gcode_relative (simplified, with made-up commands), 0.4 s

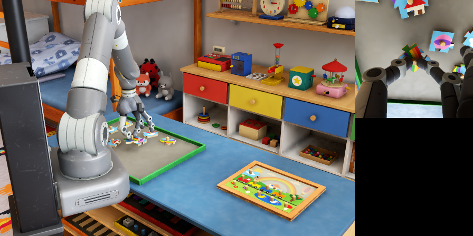R 344 500 81, 1 0 -100, 89 45 1, 6, tips 0 -15 176, 30 96 176, 0 15 178, -30 94 176. Base. Camera -130 -1078 845, 37 84 -39, 91 -40 -2

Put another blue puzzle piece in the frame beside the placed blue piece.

G91 G1 X62.8 Y-76.2 Z6.2 A-0.1 B0.2 C7.3 S0.0
